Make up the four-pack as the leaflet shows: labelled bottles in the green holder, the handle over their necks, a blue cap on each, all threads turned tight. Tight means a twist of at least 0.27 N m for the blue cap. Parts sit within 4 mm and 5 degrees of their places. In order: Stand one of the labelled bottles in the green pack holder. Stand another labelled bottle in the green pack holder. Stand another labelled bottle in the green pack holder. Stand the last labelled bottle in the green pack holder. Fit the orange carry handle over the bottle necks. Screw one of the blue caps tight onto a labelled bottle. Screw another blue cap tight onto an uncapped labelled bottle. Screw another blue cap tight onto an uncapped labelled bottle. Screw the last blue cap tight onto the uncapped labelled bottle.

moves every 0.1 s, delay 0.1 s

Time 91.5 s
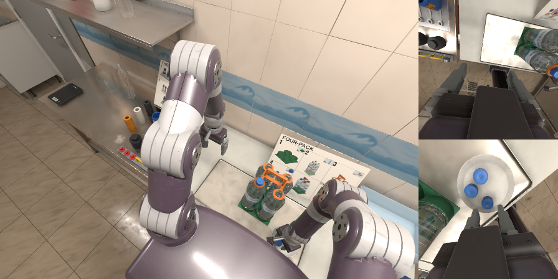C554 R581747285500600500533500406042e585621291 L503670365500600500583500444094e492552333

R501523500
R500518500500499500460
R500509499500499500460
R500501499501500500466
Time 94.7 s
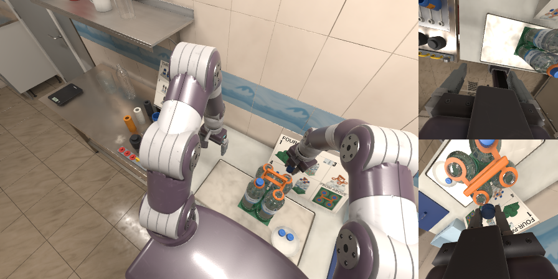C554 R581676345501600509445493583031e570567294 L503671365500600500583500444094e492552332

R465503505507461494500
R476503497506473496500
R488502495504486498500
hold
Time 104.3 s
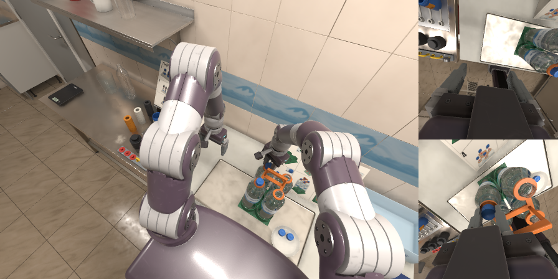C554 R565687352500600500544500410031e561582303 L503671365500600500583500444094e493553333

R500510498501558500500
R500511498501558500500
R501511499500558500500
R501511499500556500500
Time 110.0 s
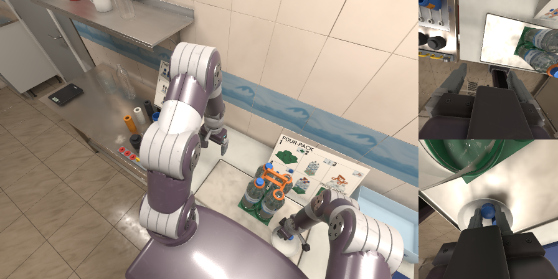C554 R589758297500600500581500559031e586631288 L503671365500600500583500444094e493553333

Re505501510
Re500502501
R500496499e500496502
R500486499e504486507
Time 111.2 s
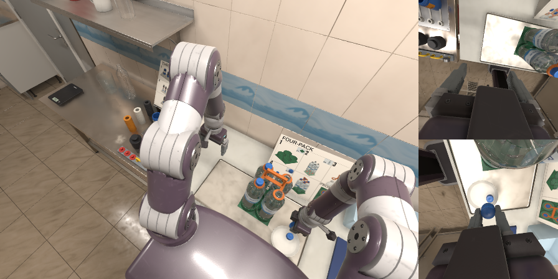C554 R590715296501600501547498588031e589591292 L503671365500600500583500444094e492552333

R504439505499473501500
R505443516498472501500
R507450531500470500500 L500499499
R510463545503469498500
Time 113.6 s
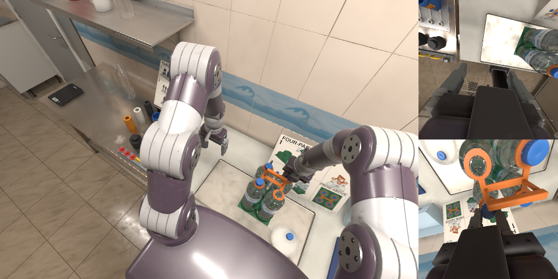C554 R582684338505598520419492559031e571567292 L503671365500600500583500444094e492552332

R501499503
R501501502497500501500
R501502500493500502500
R501503499489500503500
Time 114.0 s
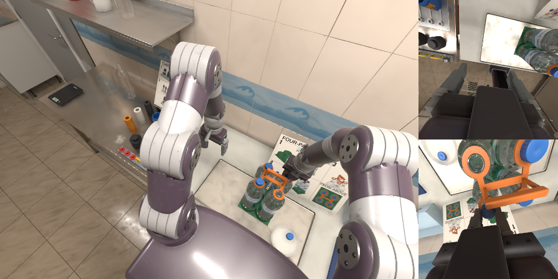C554 R583684339504599515419494559031e572569294 L503671365500600500583500444094e492552333

R500504499486500504500
R499502499490500502500
hold
hold
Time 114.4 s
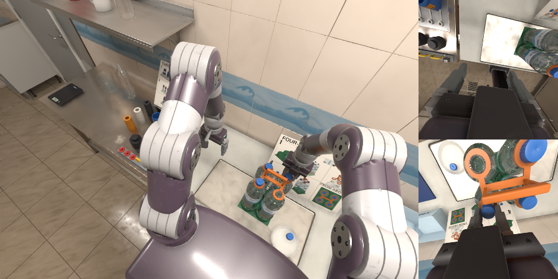C554 R583685339500600500420500559031e572573297 L503671365500600500583500444094e492552332

R500499498
hold
hold
hold
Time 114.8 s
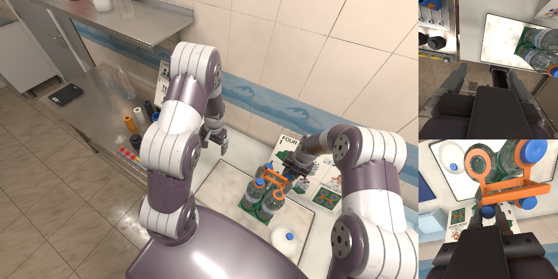C554 R583685339500600501420500559031e572573297 L503671365500600500583500444094e492552333

R500500499
hold
hold
R500503498
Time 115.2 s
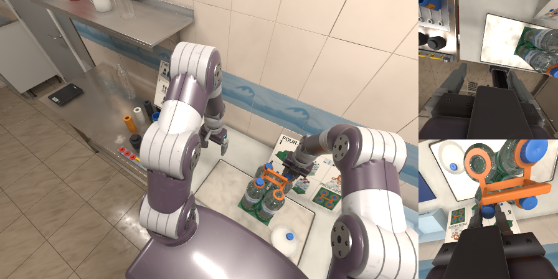C554 R583685339500600500420500559031e572573297 L503671365500600500583500444094e492552332

R500506498500504501500
R501504498500523501500
R501504497500544500500
R500504497500553500500
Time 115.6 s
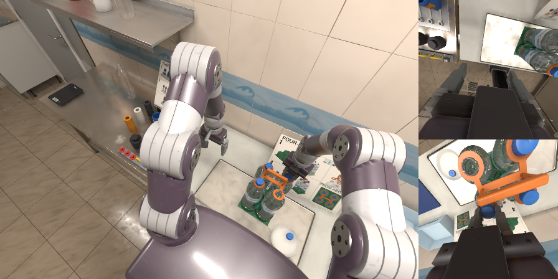C554 R583686339500600501445499583031e573574298 L503671365500600500583500444094e493553333

R500504497499555500500
R499504497499555500500
R499504497500555500500
R499504496500555500500
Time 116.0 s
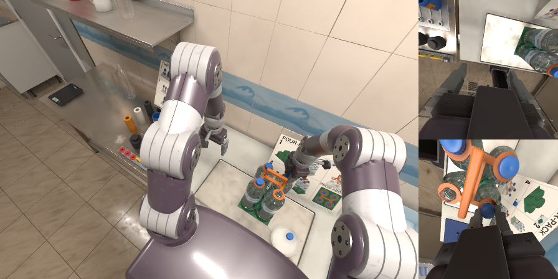C554 R583686339500600501515499599031e573574298 L503671365500600500583500444094e493553333

R499504497500556500500
R498503498500556501500
R498503498500555501500
R498503498500555501500
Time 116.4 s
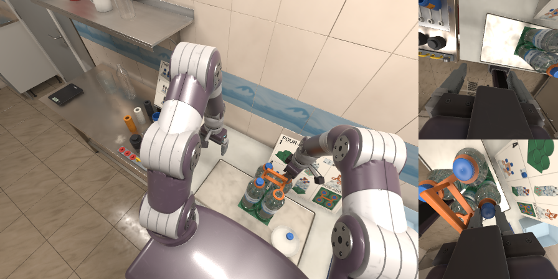C554 R583686338500600501584499554031e573574297 L503671365500600500583500444094e493553333

R498503498500555501500
R498503499500555501500
R498503499500555501500
R498503499501555501500
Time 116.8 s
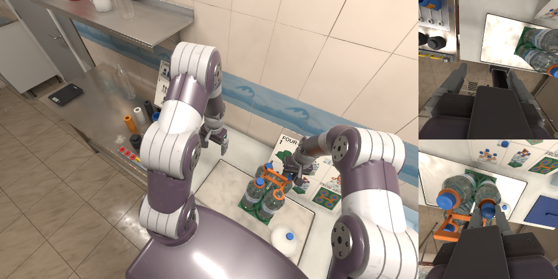C554 R582687338501600500593499463031e572574298 L503671365500600500583500444094e493552333

R498503500501555501500
R499502500501555501500
R499502500501555500500
R499502500501556500500
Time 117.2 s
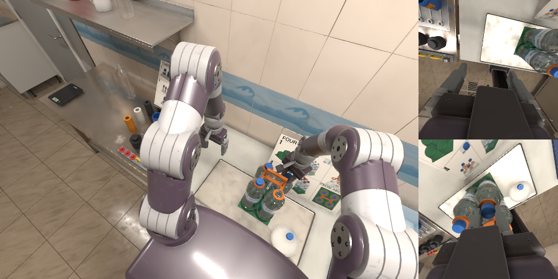C554 R582687339500600500535499406031e572574298 L503671365500600500583500444094e493552333

R500502500501556500500
R500502500501555500500
R500502500501555500500
R501501500501555500500
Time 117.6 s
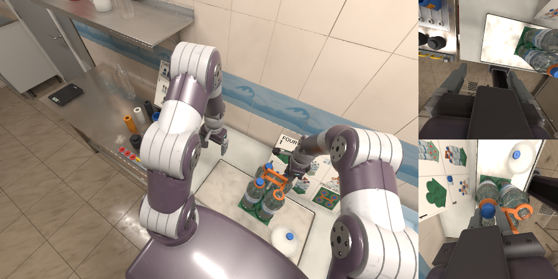C554 R582687339500600499453499412031e572575298 L503671365500600500583500444094e493552333

R501501500501555500500
R501501500501556500500
R501500499501553499500
R501500499501541499500
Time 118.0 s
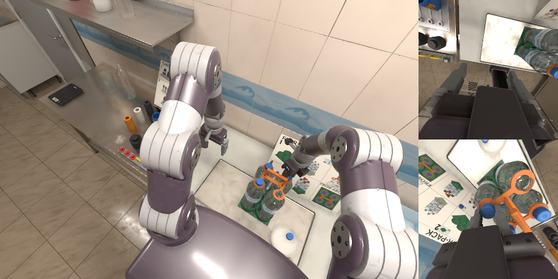C554 R582687339499600500406499466031e572575298 L503671365500600500583500444094e492552333

R501500499500527499510
R501500499500514500507
R500499499501500500500
R500499497501476499500
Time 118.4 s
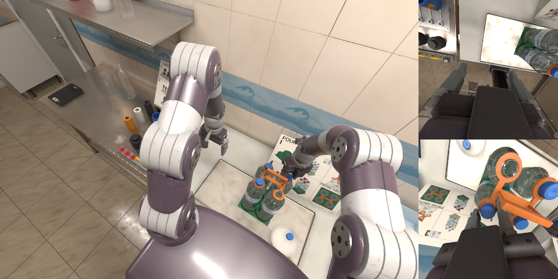C554 R582687339499600500400499499038e573575297 L503671365500600500583500444094e492552332

R500499496500454499500
R500499497500445500500
R500499498500443500500
R501499499500443500500
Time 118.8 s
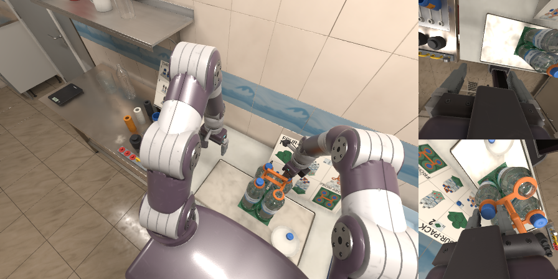C554 R582687339500600500430501429038e572574297 L503671365500600500583500444094e492552332

R500499499500444500500
R500500498499444500500
R500500498499443500500
R500499499500443500500
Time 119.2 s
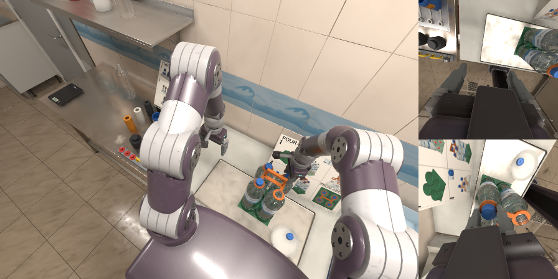C554 R582687339500600500510500401038e572575297 L503671365500600500583500444094e492552332

R500499499500444500500
R500499498500444500500
R500499498500444500500
R500499499500444500500
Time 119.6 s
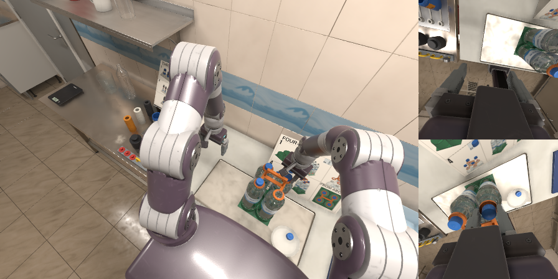C554 R582687339500600501583500444038e572574297 L503671365500600500583500444094e492552332

R500499499499444500500
R500499498499443500500
R500499498500443500500
R501500499500444500500
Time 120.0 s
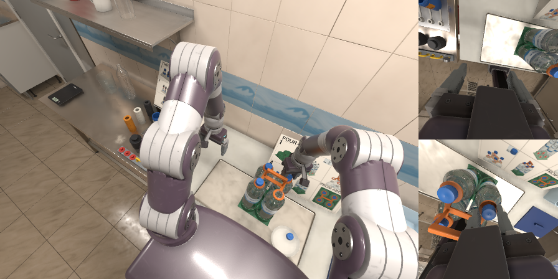C554 R582687339500600500599500517038e572575297 L503671365500600500583500444094e492552332

R500500499500444500500
R500499498500444500500
R500499498500446500500
R500499498500458500500
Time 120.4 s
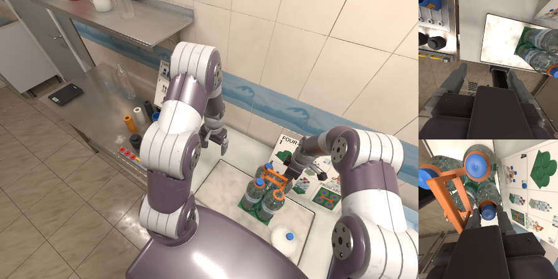C554 R582687339500600500551500586038e572575297 L503671365500600500583500444094e492552332

R500499498500473500462
R500499499500486500500
R500499499
hold
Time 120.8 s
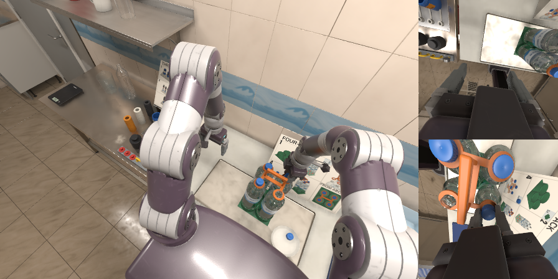C554 R582687339500600500517500599031e572575297 L503671365500600500583500444094e492552332

R500499499501504500500
R500500499501523500500
R500501499500543500500
R500501499500551500500
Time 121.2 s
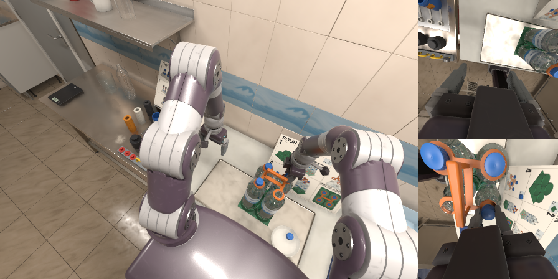C554 R582687339500600500541500591031e572575297 L503671365500600500583500444094e492552333

R500501498501553500500
R500501498501554500500
R500501499500554500500
R500501499500553500500
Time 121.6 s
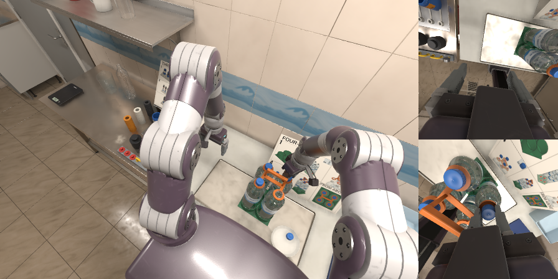C554 R582687339500600500597500523031e572575297 L503671365500600500583500444094e493552333

R500501498500553500500
R500501498500553500500
R500502498500553500500
R500503498500553500500
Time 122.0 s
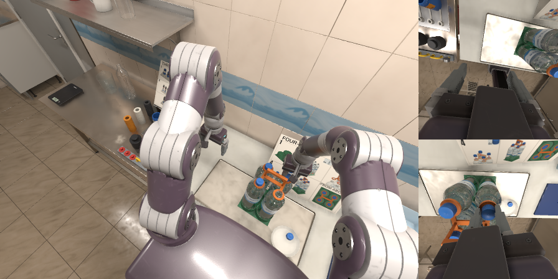C554 R583687339500600500589500454031e572575297 L503671365500600500583500444094e492552333

R499504498500553500500
R499505498500553500500
R500507498500554500500
R500508498500554500500
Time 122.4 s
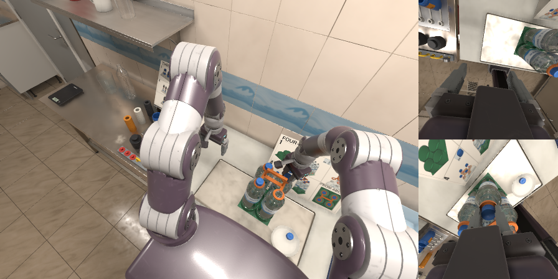C554 R583688339500600500527500404031e573575298 L503671365500600500583500444094e493552333

R500509498500553500500
R499510498500553500500
R499511498500553500500
R500511498500553500500
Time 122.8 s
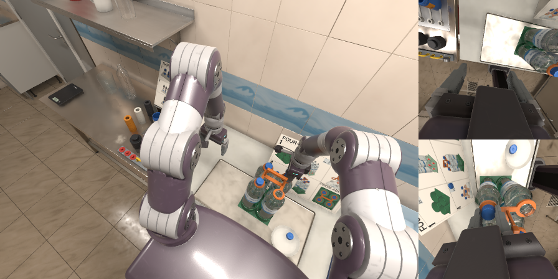C554 R583688340500600500440500420031e573576298 L504671365500600500583500444094e493553334

R500511497500552500500
R500511497500543500500
R500511498500531500500
R500511498500517500500
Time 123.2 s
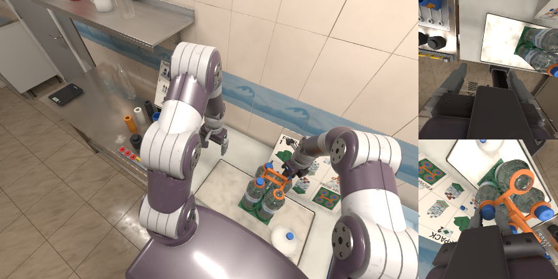C554 R583688340500600500405500467031e573576298 L504671365500600500583500444094e493553334

hold
hold
R501505498
R501501497500501500510
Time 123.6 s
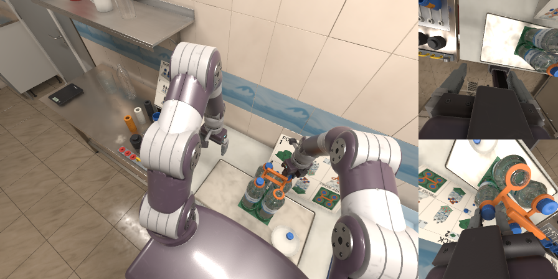C554 R583688340500600501403500476031e573576298 L504671365500600500583500444094e493553334

R500500498500501500507
hold
hold
R500496497
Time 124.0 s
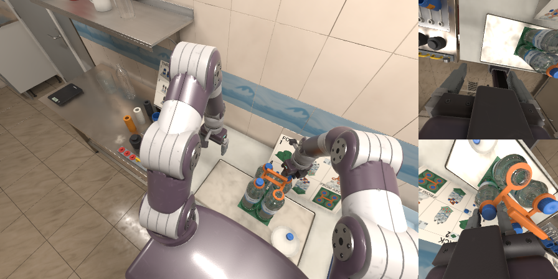C554 R582688338500600500403500477038e572575296 L503671365500600500583500444094e492552332

R502489500
R507481502500502500500
R520480496500506500500
R533483484500508500504
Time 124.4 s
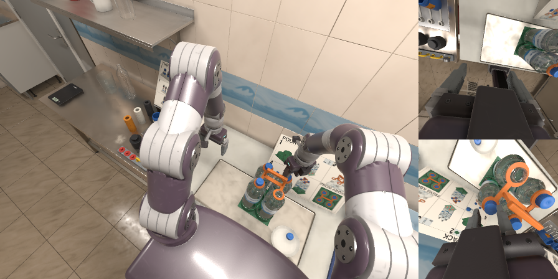C554 R585682339500600501402500479038e573572295 L503671365500600500583500444094e493552332

R535494467500502500500
R530505453499492500500
R516512445499479500500e518491485
R502517441500468500500
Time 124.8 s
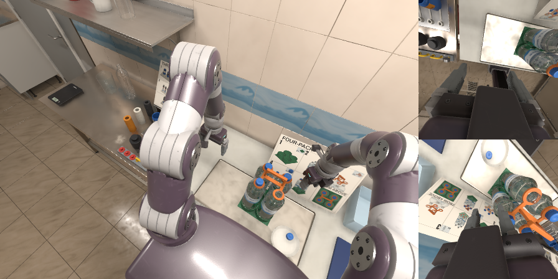C554 R598681324500600500403500475042e581567288 L503671365500600500583500444094e492552332

R497522442500464499500
R496527446499464499500
R497536454499464500500
R498546465500463500500
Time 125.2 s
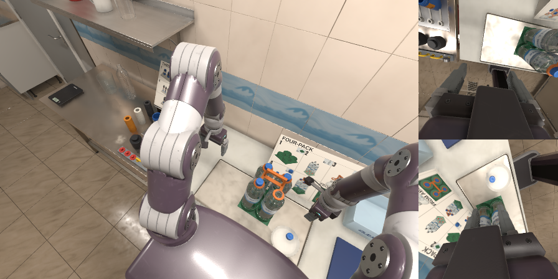C554 R598696298500600500436500423042e590571283 L503671365500600500583500444094e493553333

R499554479500460500500
R499559490500458500500e516556515
R499559496500457500500e511559513 Le500501500
R500559499500456499500
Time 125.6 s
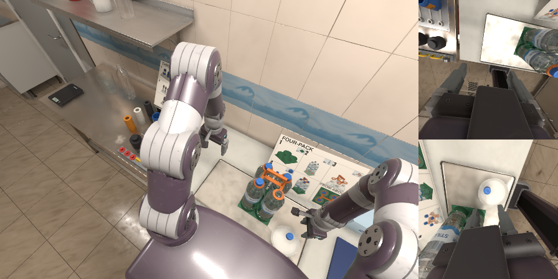C554 R597718292499600500486500401042e595587287 L503671365500600500583500444094e492552333

R499557500501456499500
R499553500501458500500
R499541500501466500500
R500529500501475499500
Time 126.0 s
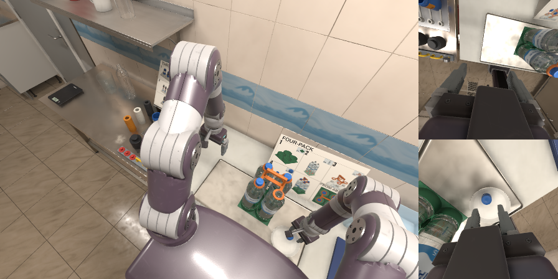C554 R598744292499600499553500415042e597617289 L503671365500600500583500444094e492552333

R500515500501486499500
hold
hold
hold
R499511501
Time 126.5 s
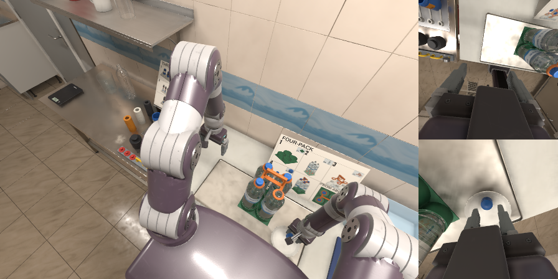C554 R598748292500600500563500422042e596621289 L503671365500600500583500444094e492552333

R498523502
R499523501
R500517500500500500460
R499509499500500500460
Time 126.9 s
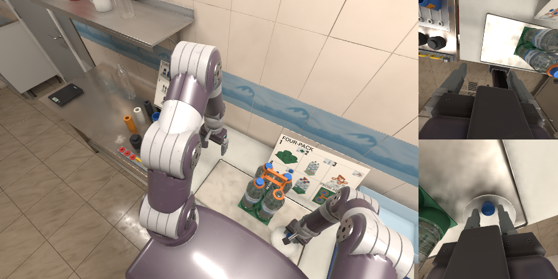C554 R597756293500600500563500422042e595629288 L503671365500600500583500444094e492552333

R499502499501500500466
hold
R500499499
R500490499500500500500
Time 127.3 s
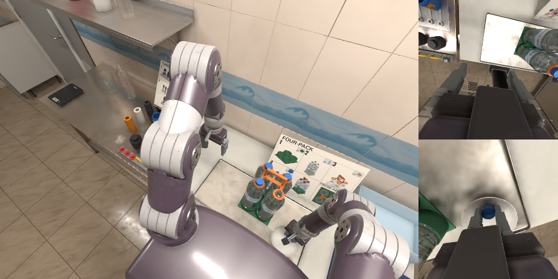C554 R597758293500600500563500422031e595631288 L503671365500600500583500444094e493552333

R499477499500499500500
R499467499500492500500
R499462498500484500500
R500460499499474500500
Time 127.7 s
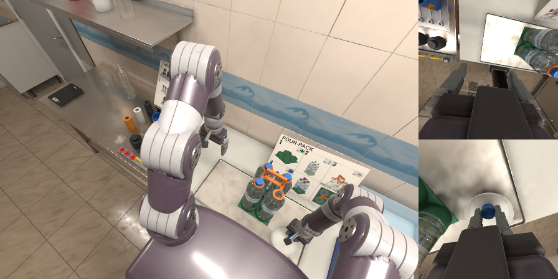C554 R597749292500600501567500425031e595622289 L503671365500600500583500444094e492552333

R500460499499466500500
R500459499499463500500
R500459499499463500500
R499460499500462501500
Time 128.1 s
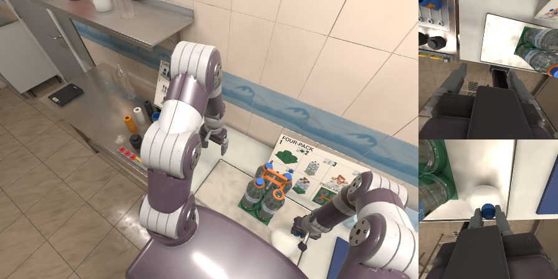C554 R597731292501600501593500464031e596604289 L503671365500600500583500444094e492552333

R499460499500462501500
R500460499499463500500
R500460499499463500500
R500460499500462500500
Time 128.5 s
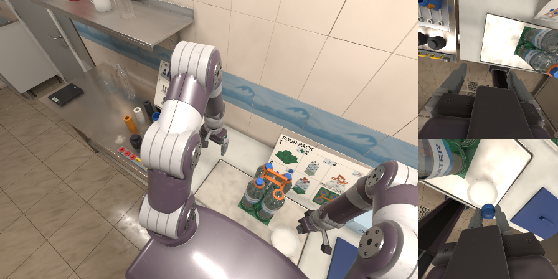C554 R597711293500600501596500527031e593582285 L503671365500600500583500444094e492552333

R499460499500462500500
R498460500499461500500
R495461502499460500500e491463500
R488466507500457500500e483468499
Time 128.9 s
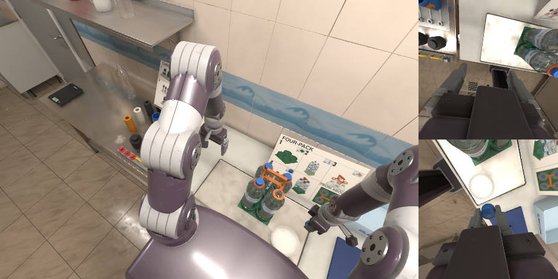C554 R597695293500600501570499571031e592569285 L503671365500600500583500444094e492552333

R483470514500454500500e477474497
R477476519502452500500
R471478524504445499500
R469484527506445497500
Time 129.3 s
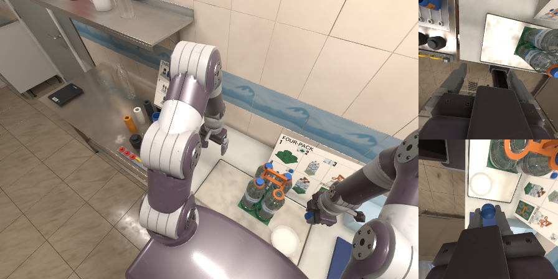C554 R591682299502600502513498599031e584556284 L503670365500600500583500444094e492552332

R470489528506448496500
R470493528506450495500
R469497527506452495500
R472499524506460494500
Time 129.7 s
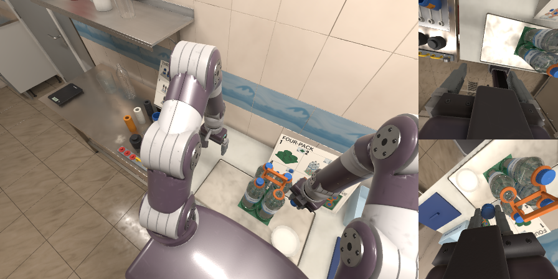C554 R578678311503599511436493577031e572553286 L503670365500600500583500444094e493552333

R478501517506471495500
R487502507504484497500
R495500501
hold
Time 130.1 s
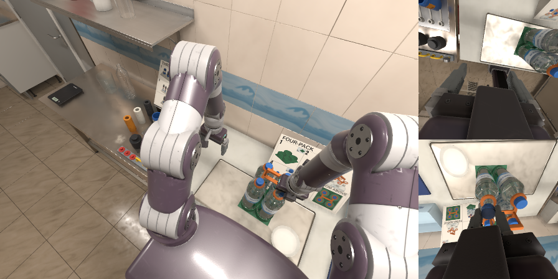C554 R570678318504598520409495541031e565554289 L503671365500600500583500444094e493552332

hold
R502508499
R503515500
R502511501
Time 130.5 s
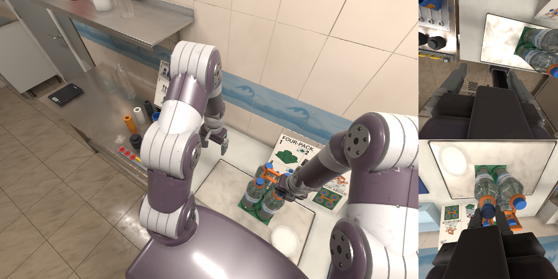C554 R570681319503598520409495541031e566557291 L503670365500600500583500444094e493552333

R501505501
R500502501
R500500502
R501500503
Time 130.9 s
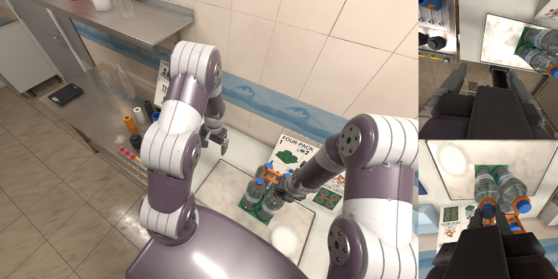C554 R570683320503598520409495541031e566559292 L503671365500600500583500444094e492552332

R501500503
R501501502497500500500
R501502500493500501500
R500503498488500502500
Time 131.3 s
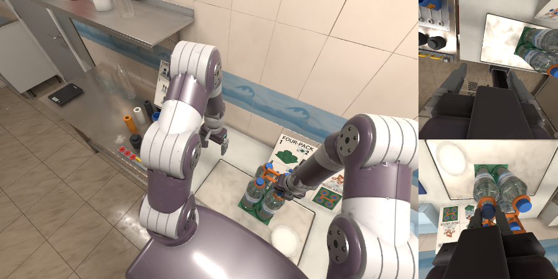C554 R570684321503599517409496541031e566560294 L503670365500600500583500444094e493552333

R500503498485500502500
R500502499490500502500
hold
hold
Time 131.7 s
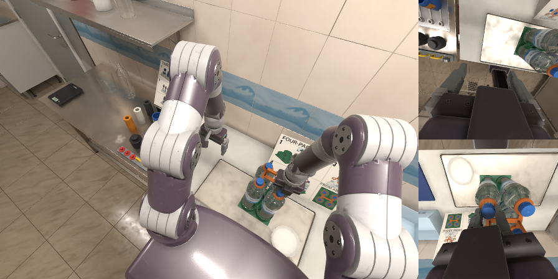C554 R570685321500600500409500541031e566563295 L503671365500600500583500444094e493552332

R500499498
hold
hold
hold
